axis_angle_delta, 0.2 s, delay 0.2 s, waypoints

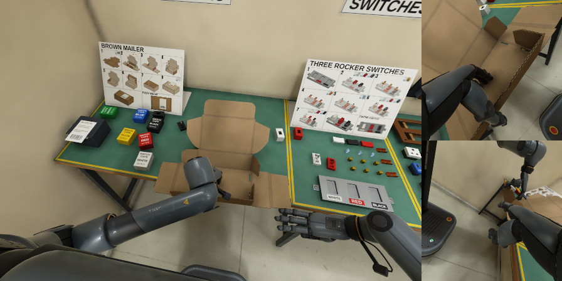R 320 -268 829, 2 14 -99, 15 98 14, 74, tips 21 57 116, 33 143 97, 6 153 101, -22 144 97. L 406 67 853, -23 13 -96, -93 26 26, 92, tips 18 5 123, 29 -103 124, 6 -104 125, -18 -104 121. Base. Head 10 52. Camera 123 13 1514, 61 11 -79, 17 -98 0

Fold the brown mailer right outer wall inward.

right position: -1.5 0.0 -3.8; rotation: 0.95 -0.10 -0.31 5.7; gripper: 7.4; thumb: 0.0 0.0 0.0; index: 0.0 0.0 0.0; ring: 0.0 0.0 -0.1
left position: -0.5 0.2 -0.5; rotation: -0.17 0.86 -0.49 1.6; gripper: 9.0; thumb: -0.1 0.0 0.0; index: 0.1 0.0 0.0; middle: 0.0 0.4 0.1; ring: 0.0 0.0 0.0
base: 0.0 0.0 0.1
